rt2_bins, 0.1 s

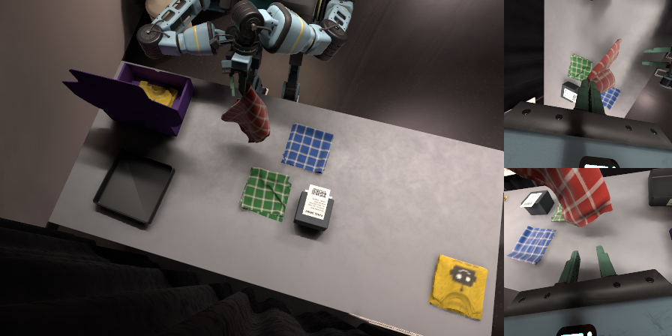R 466 -36 941, 81 26 -53, 31 -95 0, 32. L 580 30 1207, 40 -1 -92, -92 0 -40, 2. Base. Camera 1095 240 2142, -28 -12 -95, -27 96 -4

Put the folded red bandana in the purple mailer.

0 130 121 130 128 127 136 182 128 128 128 128 128 128 251 128 128 128
